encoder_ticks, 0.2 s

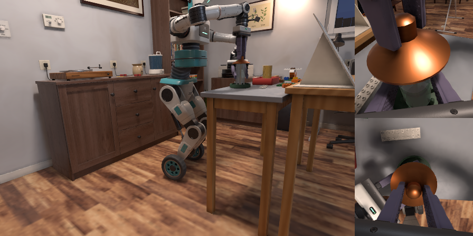R joints 89 46 -78 105 -88 100 -104, 448 -204 916, 1 0 -100, -28 -96 -1, 37. L joints 81 6 -115 93 1 -21 -91, 456 -222 810, 34 -82 -47, -92 -38 0, 55. Torso joints 296. Base. Camera 701 -1481 872, -46 85 -24, 88 47 -3
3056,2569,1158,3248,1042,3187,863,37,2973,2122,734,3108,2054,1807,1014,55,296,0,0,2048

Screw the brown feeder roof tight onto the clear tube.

3079,2565,1141,3239,1059,3187,536,37,2983,2121,732,3114,2065,1804,1013,50,290,0,0,2048
